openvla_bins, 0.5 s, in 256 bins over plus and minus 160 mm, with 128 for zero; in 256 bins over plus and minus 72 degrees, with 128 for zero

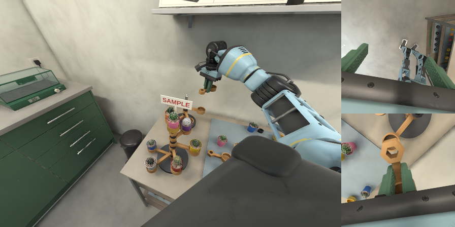R 212 -141 666, -1 77 64, -54 -54 64, 13. L -472 180 50, 0 76 65, 68 -47 56, 110. Base. Head -32 40. Camera 591, 0 -77 -64

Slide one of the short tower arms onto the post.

128 128 128 128 128 128 2 128 128 128 128 128 128 255 120 119 138 128 128
